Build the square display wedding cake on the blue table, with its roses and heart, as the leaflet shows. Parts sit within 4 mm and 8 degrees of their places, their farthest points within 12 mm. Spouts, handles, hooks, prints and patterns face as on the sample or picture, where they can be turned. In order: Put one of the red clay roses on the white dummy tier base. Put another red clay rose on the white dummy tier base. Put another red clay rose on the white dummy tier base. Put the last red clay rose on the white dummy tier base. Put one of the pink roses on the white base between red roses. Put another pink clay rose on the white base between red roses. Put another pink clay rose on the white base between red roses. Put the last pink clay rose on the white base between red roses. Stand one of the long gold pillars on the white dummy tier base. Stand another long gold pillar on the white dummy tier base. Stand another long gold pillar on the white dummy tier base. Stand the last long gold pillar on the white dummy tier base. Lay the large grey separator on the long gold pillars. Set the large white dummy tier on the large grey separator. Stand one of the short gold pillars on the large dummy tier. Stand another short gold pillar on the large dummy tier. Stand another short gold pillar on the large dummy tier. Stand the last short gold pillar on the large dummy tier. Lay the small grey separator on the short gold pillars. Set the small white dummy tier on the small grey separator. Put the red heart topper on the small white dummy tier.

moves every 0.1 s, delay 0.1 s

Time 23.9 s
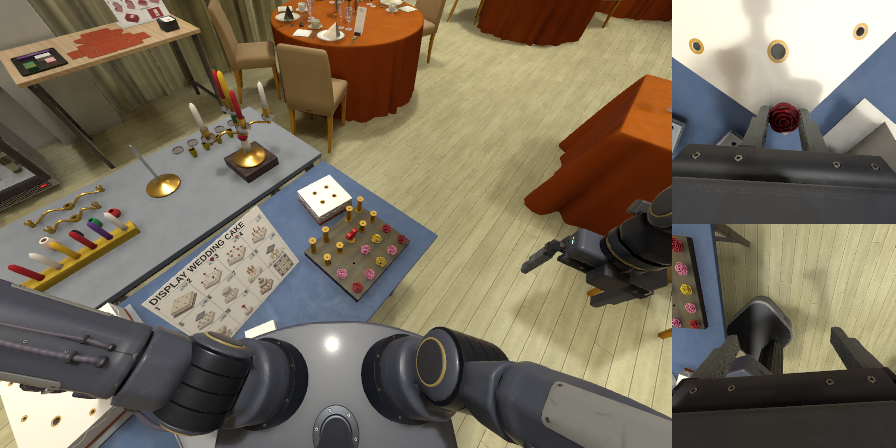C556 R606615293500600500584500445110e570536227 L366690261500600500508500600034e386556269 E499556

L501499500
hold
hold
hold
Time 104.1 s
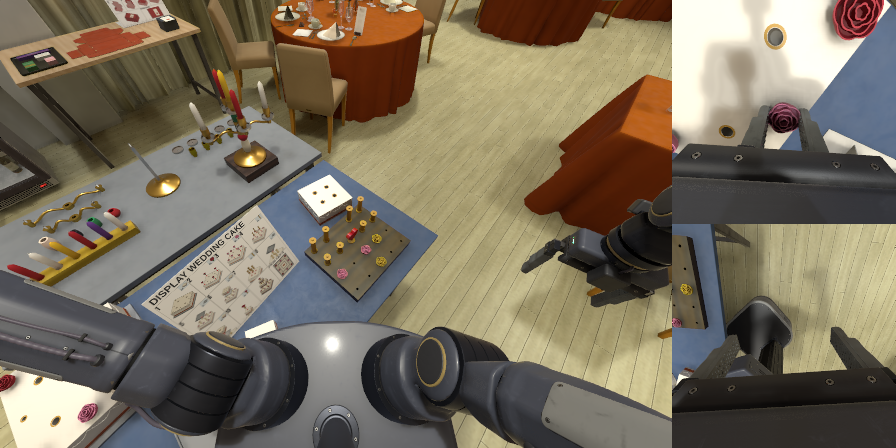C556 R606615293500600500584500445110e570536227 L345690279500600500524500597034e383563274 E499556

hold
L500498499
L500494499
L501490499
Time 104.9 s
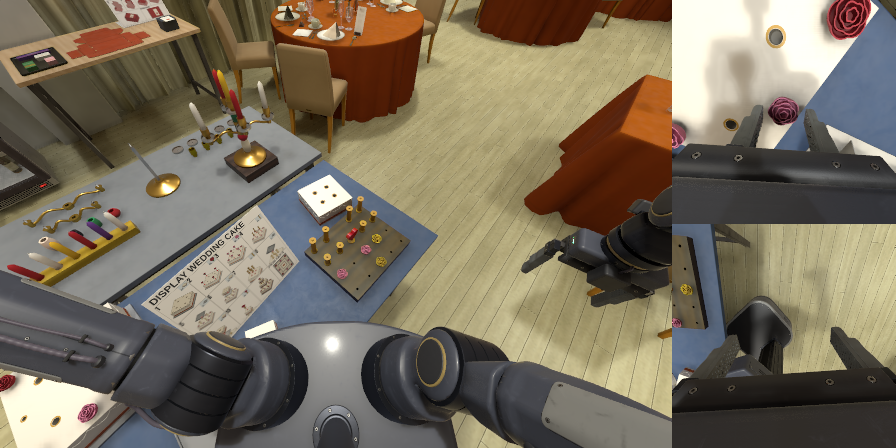C556 R606615293500600500584500445110e570536227 L345685279500600500524500597049e385559273 E499556

L518468521500503500500
L525462529500506500500
L531458534500510500500
L534458536500514500500
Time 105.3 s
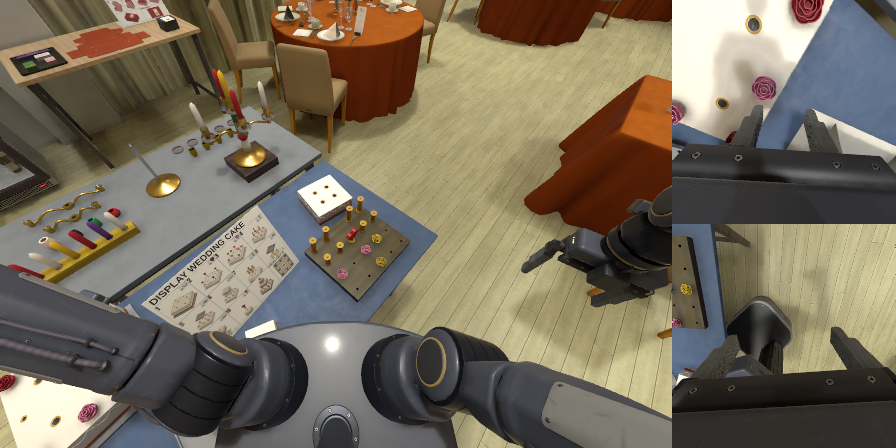C556 R606615293500600500584500445110e570536227 L352672287500600500528500596049e395550273 E499556

L537459537500517500500
L539461537500518499500
L542464537500518499500
L544468537500519500500
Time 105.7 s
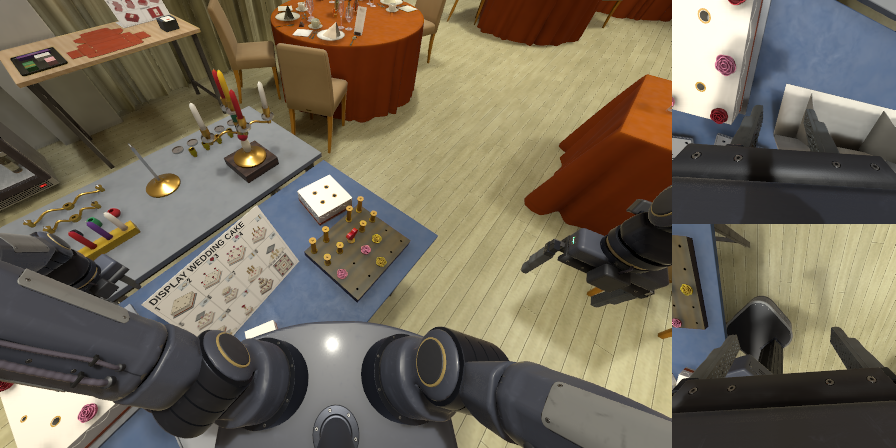C556 R606615293500600500584500445110e570536227 L366655302500600500548500587049e408539268 E499556

L549477537500521500500
L552486536500522499500
L556493535500523499500
L557497533500523500500
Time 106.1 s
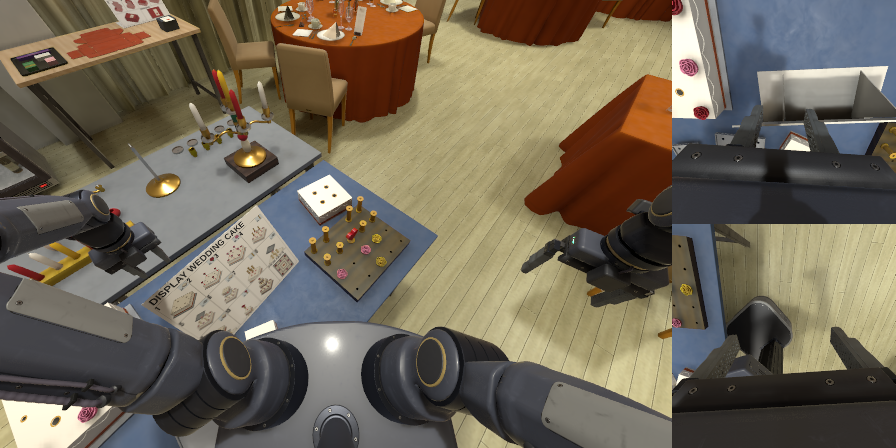C556 R606615293500600500584500445110e570536227 L386645318500600500572500570049e414536265 E499556

L560499530500524500500
L562500527500524499500
L562501523500523499500
L563502521500523500500
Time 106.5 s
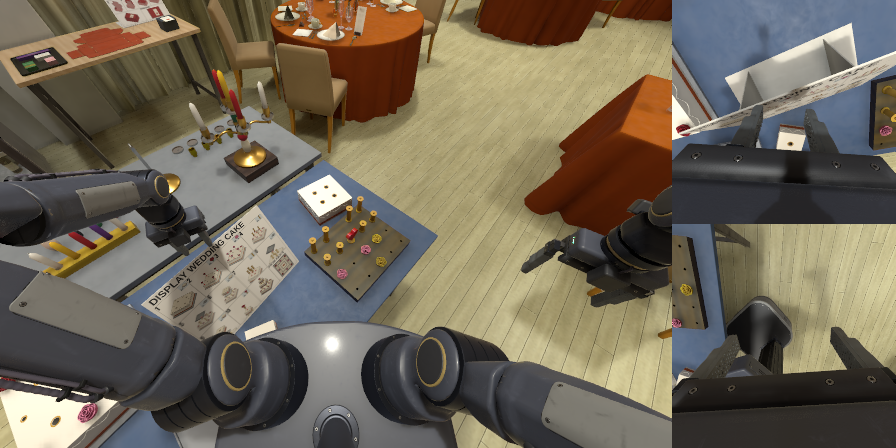C556 R606615293500600500584500445110e570536227 L410645330500600500591500542049e415536270 E499556

L562507517500523500500
L562513514501523499500
L560522510501521499500
L559530507500520499500e513514543
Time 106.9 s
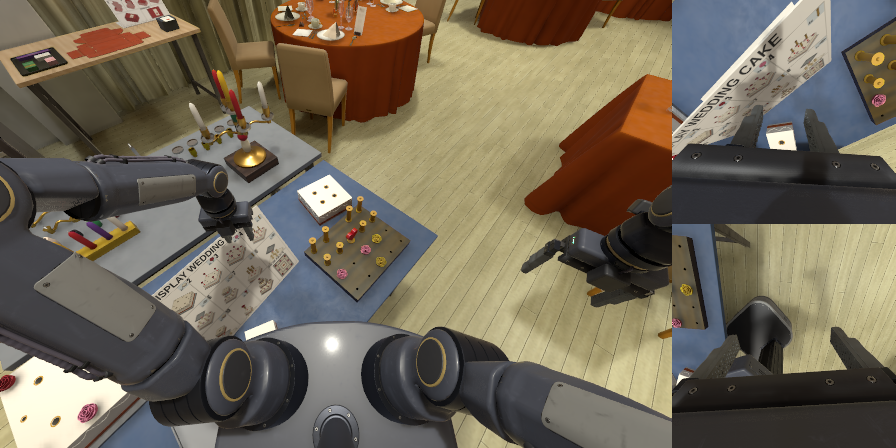C556 R606615293500600500584500445110e569536227 L435648338499600500599501510049e418538281 E499556

L556536504500520500500
L554537502500519500500
L553537499500518499500
L554538498500518499500
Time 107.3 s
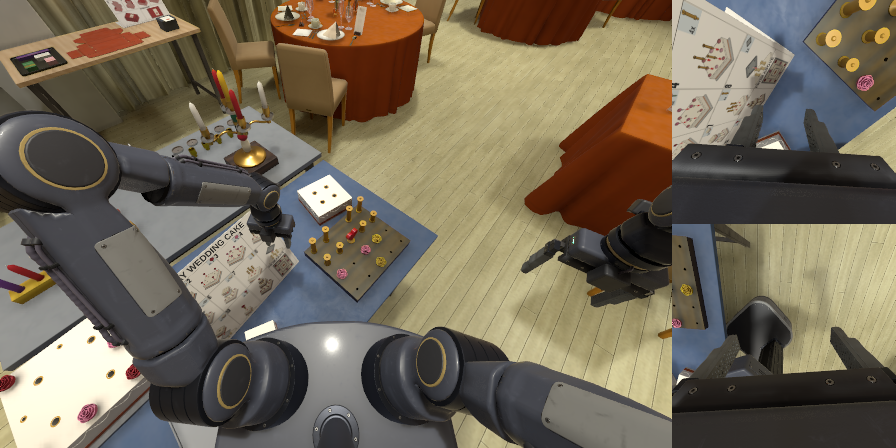C556 R606615293500600500584500445110e569536227 L459661340499600500598501482049e426545300 E499556

L552537496501517499500
L553537494501517500500
L551536493501517500500
L549534492500516499500
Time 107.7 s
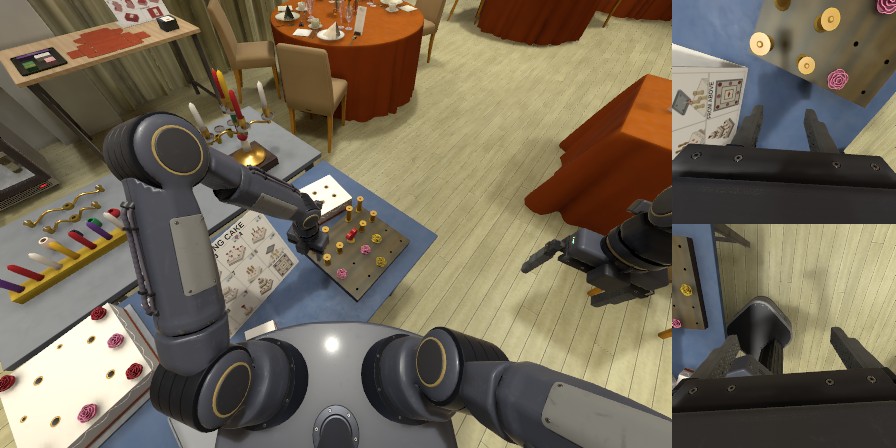C556 R606615293500600500584500445110e569536227 L482678339500600500591500458049e444555316 E499556

L542529492500510499500
L534524492500505499500
L524518493e525516506
L515511496e515511504
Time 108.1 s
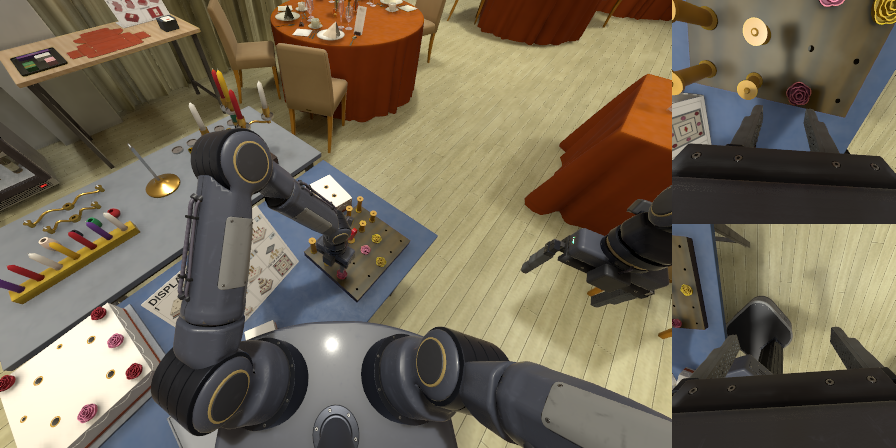C556 R606615293500600500584500445110e569536227 L499690336500600499583500444049e461565323 E499556

L507504498e507505502
Le502501500
hold
hold
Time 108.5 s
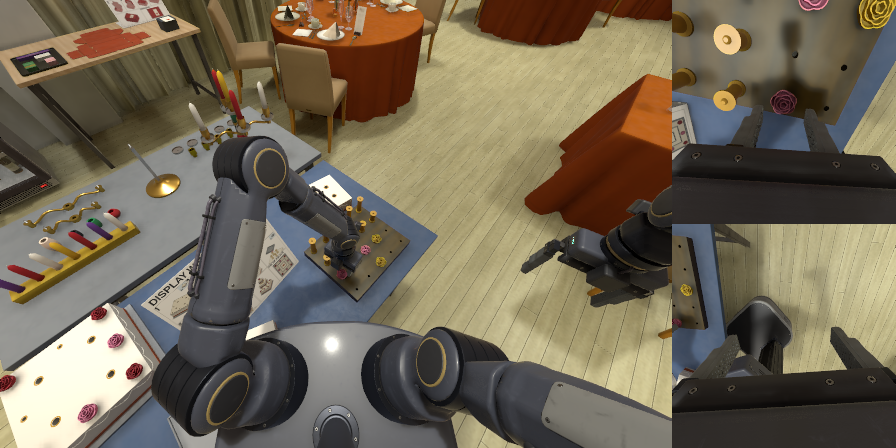C556 R606615293500600500584500445110e569536227 L504694335500600500582500443049e465568324 E499556

hold
L499500499
L499504499
L499510499501500500500
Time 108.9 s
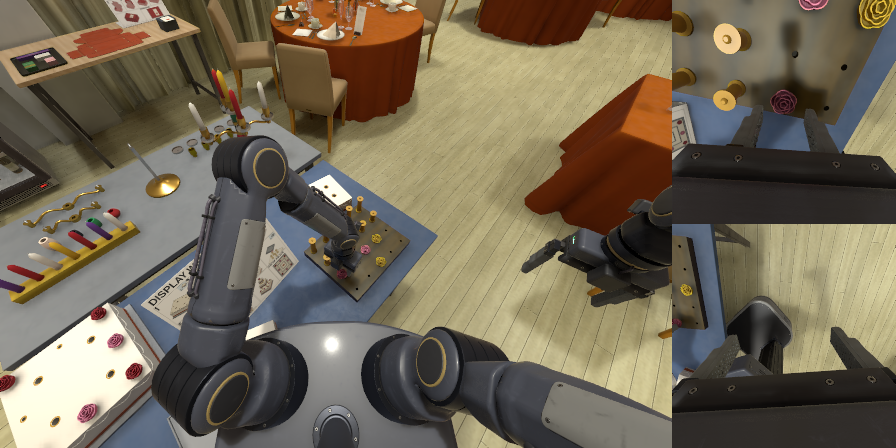C556 R606615293500600500584500445110e569536227 L504694335500600500582500443049e465568324 E499556

L499515499
L500518499
L500517499
L499514499500500500500
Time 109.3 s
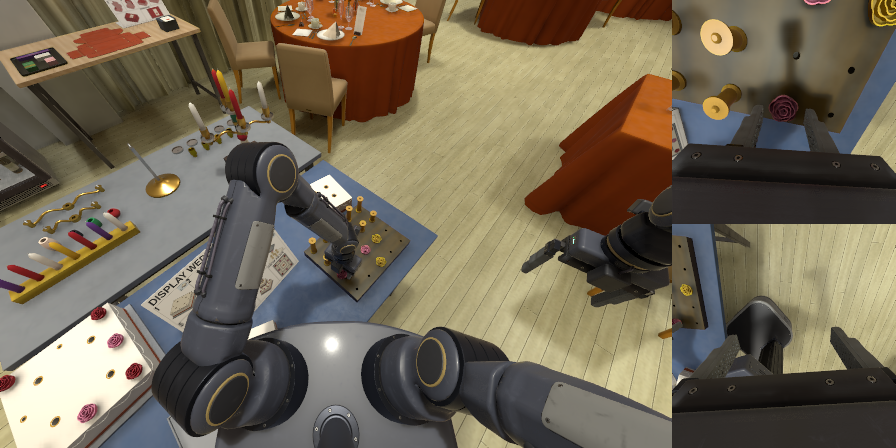C556 R606615293500600500584500445110e569536227 L504700335500600500582500443049e468571325 E499556

L499512499
L499510499
L499508499
hold
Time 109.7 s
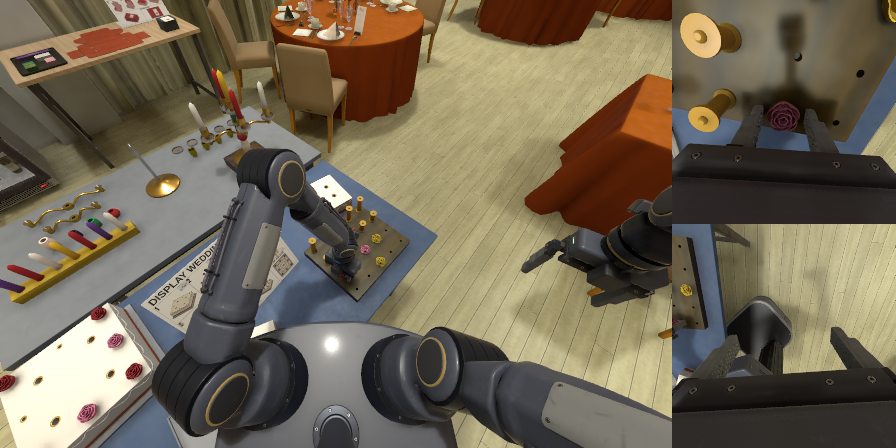C556 R606615293500600500584500445110e569536227 L504705335500600500582500443049e471576326 E499556

hold
hold
L499499499500500500481
L499500499
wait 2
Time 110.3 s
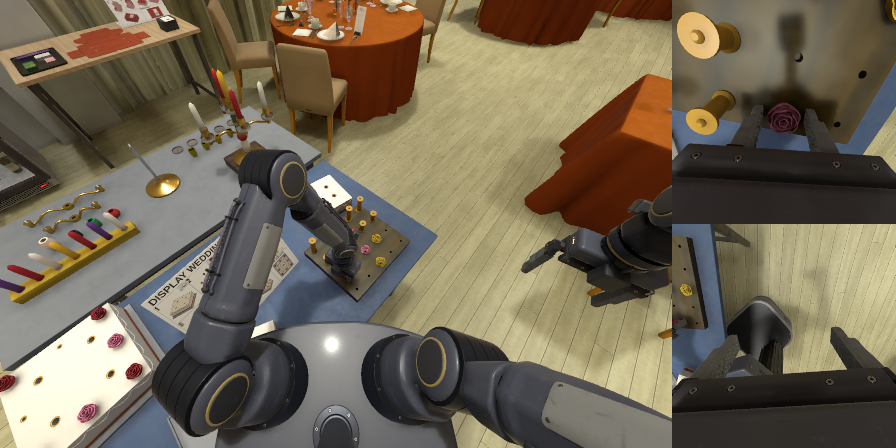C556 R606615293500600500584500445110e569536227 L504706335500600500583500443046e471576327 E499556

hold
hold
L500499499500500500495
hold
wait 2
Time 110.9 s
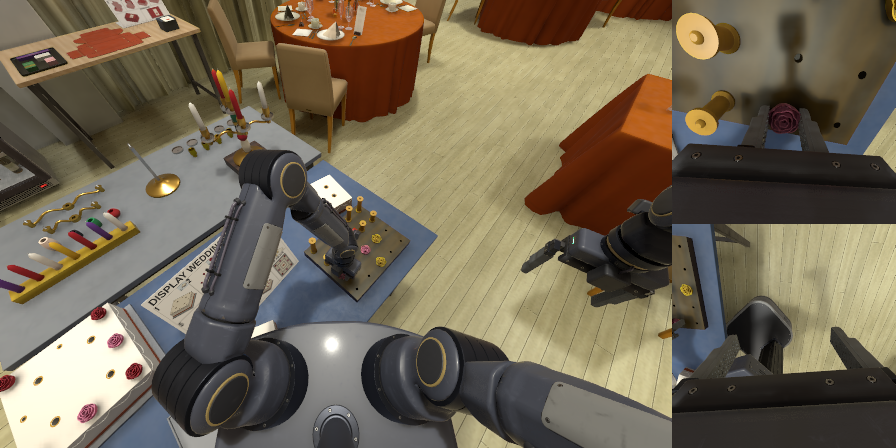C556 R606615293500600500584500445110e569536227 L504706335500600500583500443034e471577327 E499556

hold
hold
L497500498
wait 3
L499496499
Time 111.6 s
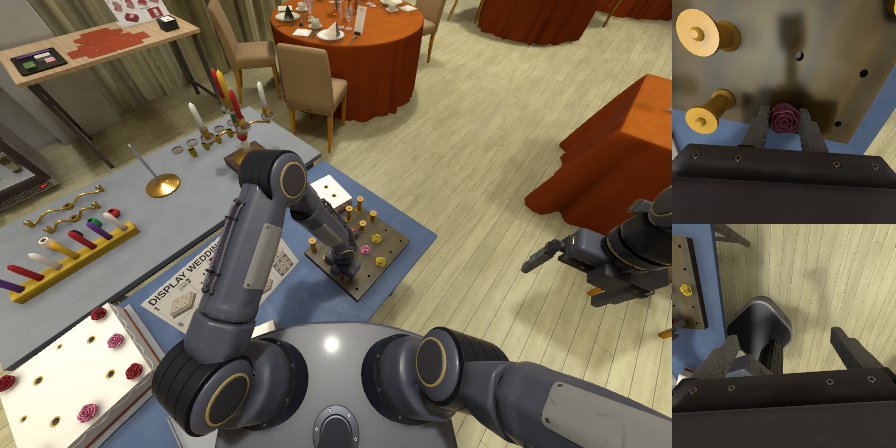C556 R606615293500600500584500445110e569536227 L503706335500600500583500443034e471576327 E499556

L499491499
L499483499
L498476499
L491471500e478479494
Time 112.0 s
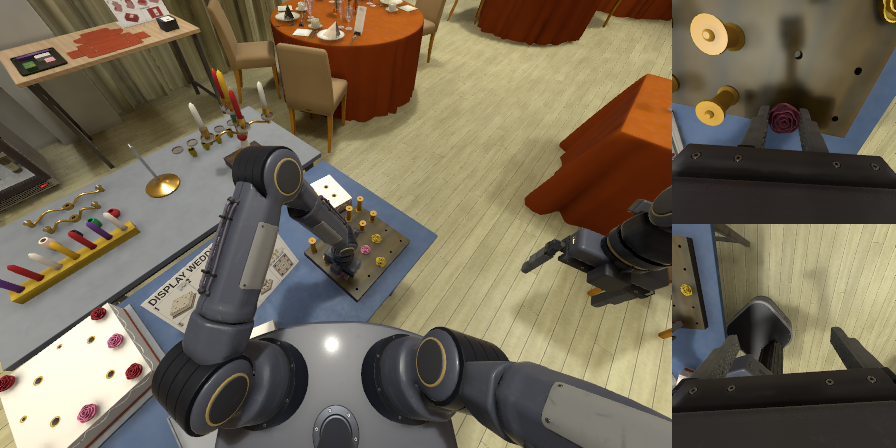C556 R606615293500600500584500445110e569536227 L503701335500600500583500444034e470574326 E499556

L482467501e470476493
L469461502500498500500e459470488
L458457502500495500500
L448458502500491500500
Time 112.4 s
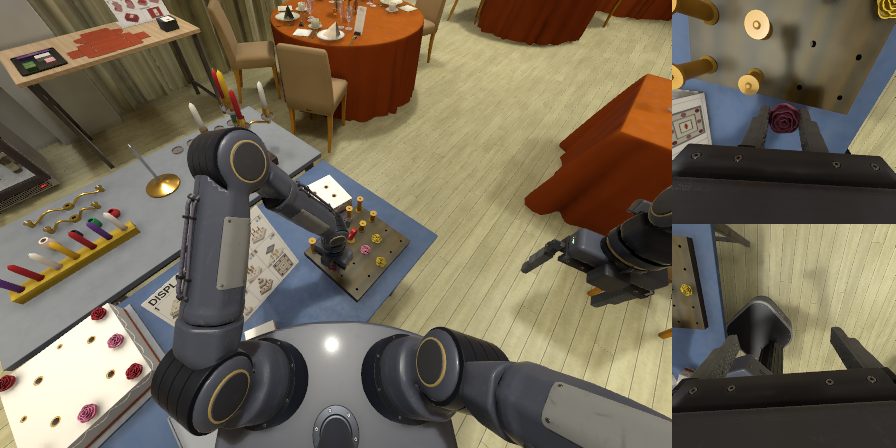C556 R606615293500600500584500445110e569536227 L494687336500600500584500445034e458563322 E499556

L443460501500486500500
L441463499500483500500
L442464498500483500500
L441463496500483501500
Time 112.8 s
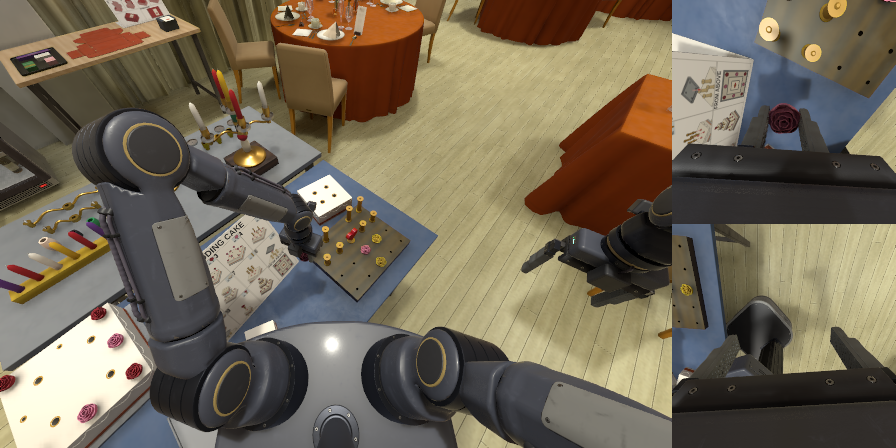C556 R606615293500600500584500445110e569536227 L471671336500600500593500463034e437550310 E499556

L442464495499483501500
L443464494499482500500
L442464492500482500500
L442464490500482501500
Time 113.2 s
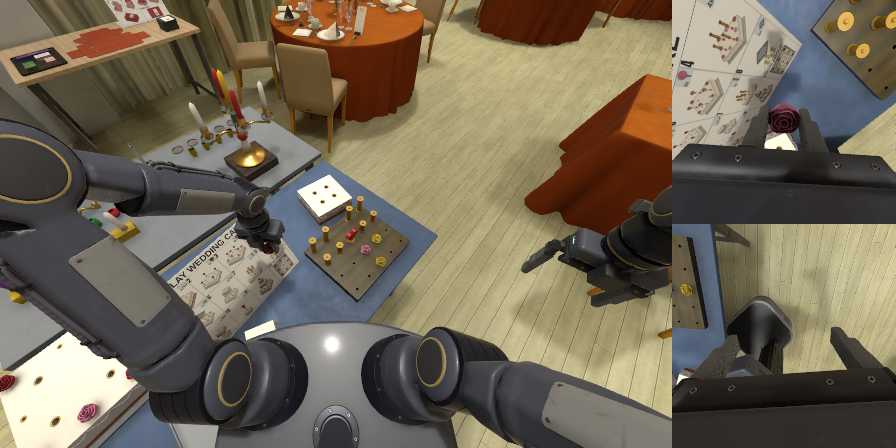C556 R606615293500600500584500445110e569536227 L448656334501600500599499487034e421541290 E499556

L441465488500482501500
L440469486500481500500
L439475484500480500500
L438483481500479500500
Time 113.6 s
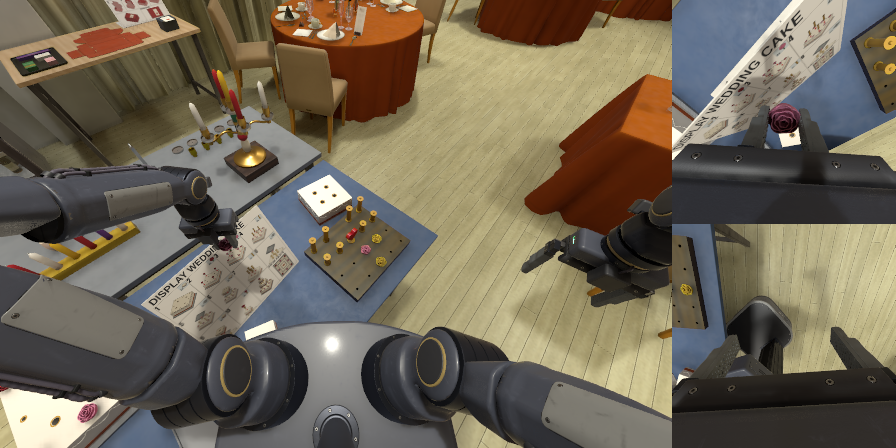C556 R606615293500600500584500445110e570536227 L423642329501600500599499514034e417535270 E499556

L437490478499478501500
L435496475499478501500
L436500472500478501500
L437503469500477500500
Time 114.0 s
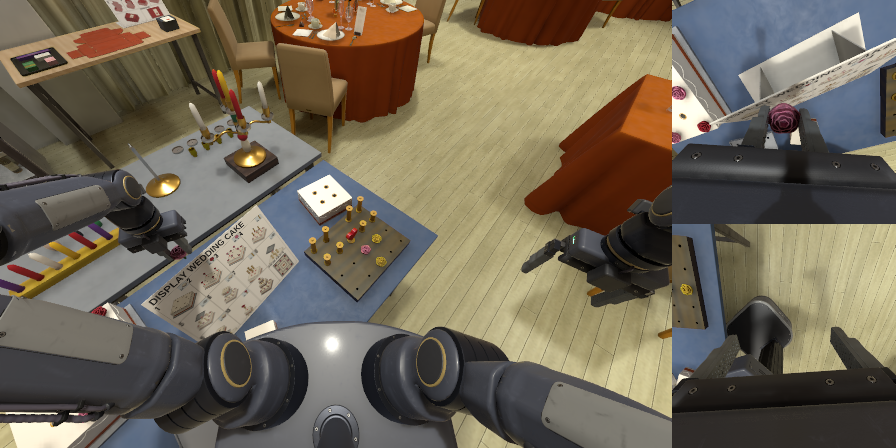C556 R606615293500600500584500445110e570536227 L397638320500600500590500544034e417534260 E499556

L441505468500478500500
L442510466500478501500
L444516464500479501500
L446520462500479501500
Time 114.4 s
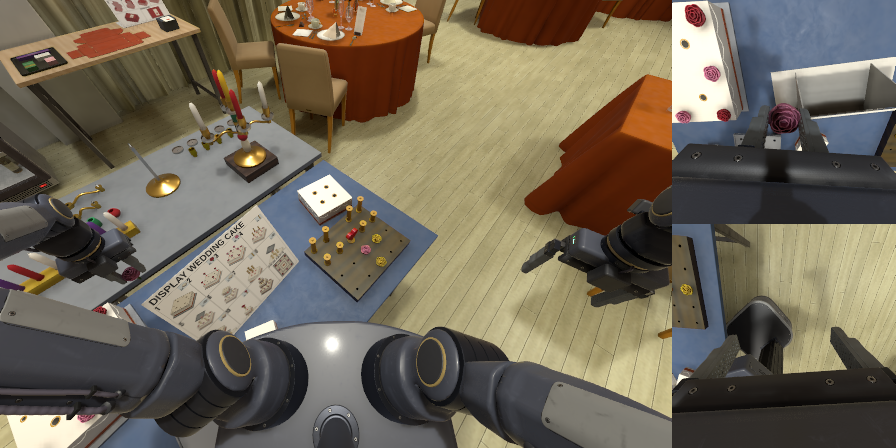C556 R606615293500600500584500445110e570536227 L373642307500600500572500570034e415535260 E499556

L447523460500479500500
L450524459500479500500
L451524457499480501500
L454524456499480501500e469521508
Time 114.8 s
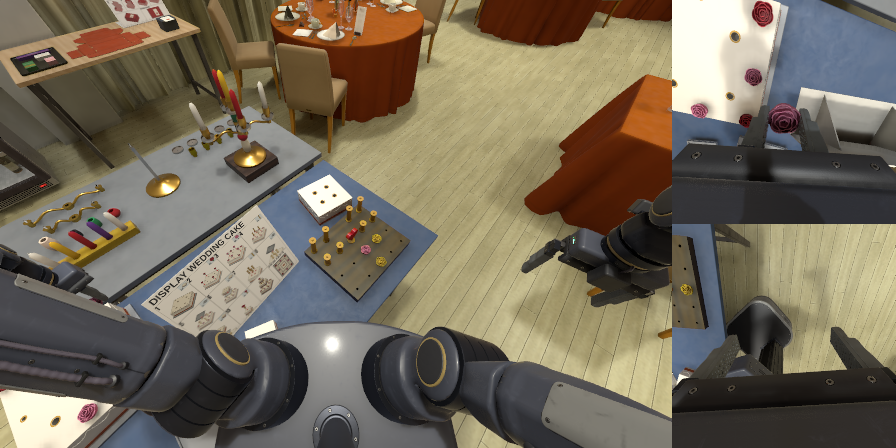C556 R606615293500600500584500445110e570536227 L351651290501600500547499588034e407540267 E499556

L456523455500480501500
L457523453500481500500
L459523452500481500500
L461524451500481501500
